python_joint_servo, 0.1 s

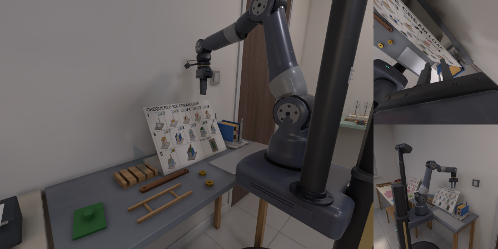R joints 0 28 71 0 82 -68, 530 -5 315, 0 -1 -100, 93 -38 0, 26. Torso joints 526. Base. Camera -186 622 385, 78 -57 -25, -59 -81 0
arm.servo_j([0.007, 0.482, 1.238, -0.007, 1.423, -1.192])
arm.gripper.move(0.026)
torso.move(0.526)
base.move(0.000, 0.000, 0.000)

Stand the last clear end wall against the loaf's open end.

arm.servo_j([-0.121, 0.465, 1.263, -0.002, 1.424, -0.899])
